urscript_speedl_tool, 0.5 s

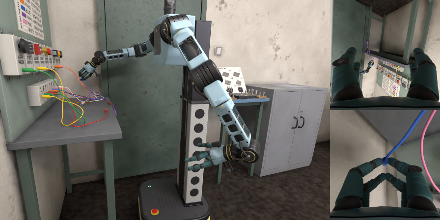R -630 113 1459, -71 69 17, -24 -1 -97, 8, tips 18 -12 130, 19 12 131, -19 6 128, -19 -4 128. L 140 377 732, -76 39 52, -52 12 -85, 112, tips 19 66 131, 19 -66 131, -19 -66 131, -19 66 131. Base. Camera 1101, 1 24 97, 100 -2 0

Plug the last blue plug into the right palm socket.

speedl(in_tool([-0.140, 0.040, -0.038, -0.64, -0.08, -0.58]), a=5) # right
rq_move(255) # right
set_thumb([0.000, 0.000, 0.000]) # right
set_index([0.000, 0.000, 0.000]) # right
set_middle([0.000, 0.000, 0.000]) # right
set_ring([0.000, 0.000, 0.000]) # right
speedl(in_tool([0.000, 0.000, 0.000, 0.00, 0.00, 0.00]), a=5) # left
rq_move(0) # left
set_thumb([0.000, 0.000, 0.000]) # left
set_index([0.000, 0.000, 0.000]) # left
set_middle([0.000, 0.000, 0.000]) # left
set_ring([0.000, 0.000, 0.000]) # left
set_base([0.000, 0.000, 0.000])
